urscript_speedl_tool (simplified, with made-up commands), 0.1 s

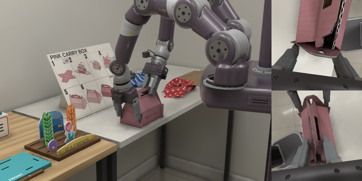R 52 444 1549, -34 82 -46, -82 -1 58, 32. L -27 508 1441, 16 96 23, 82 0 -58, 79. Base. Camera 561, 0 27 96, 100 0 0

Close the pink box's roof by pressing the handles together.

right: speedl(in_tool([0.000, 0.000, 0.000, 0.00, 0.00, 0.00]), a=5)
right: rq_move(194)
left: speedl(in_tool([0.000, 0.000, 0.000, 0.00, 0.00, 0.00]), a=5)
left: rq_move(38)
set_base([0.000, 0.000, 0.00])
